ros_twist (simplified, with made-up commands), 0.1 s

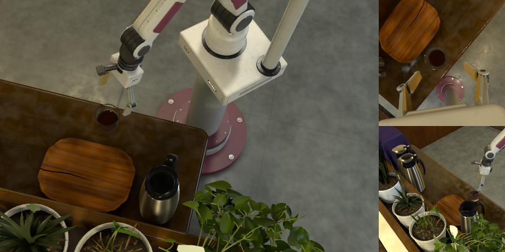R 497 39 140, 30 2 -96, 10 -100 1, 124. Camera 849 749 1679, -30 -29 -91, -84 53 10

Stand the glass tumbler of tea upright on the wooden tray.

twist: {linear: {x: 0.010, y: 0.027, z: -0.005}, angular: {x: 0.02, y: -0.05, z: 0.02}}
gripper: {position: 0.124}
